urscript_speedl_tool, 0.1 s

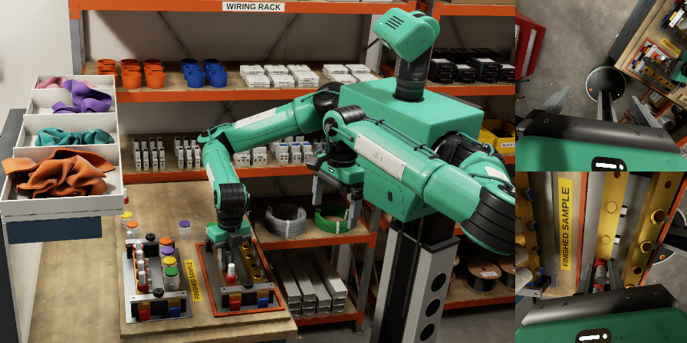R -27 947 1392, 0 100 0, 84 0 54, 25. L 209 644 1171, 0 100 0, -56 0 83, 110. Base. Camera 1039, 3 43 90, 100 -6 0

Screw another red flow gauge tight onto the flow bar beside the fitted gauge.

speedl(in_tool([0.000, 0.000, 0.000, 0.00, 0.00, 0.00]), a=5) # right
rq_move(254) # right
speedl(in_tool([0.000, 0.000, 0.000, 0.00, 0.00, 0.00]), a=5) # left
rq_move(0) # left
set_base([0.000, 0.000, 0.00])
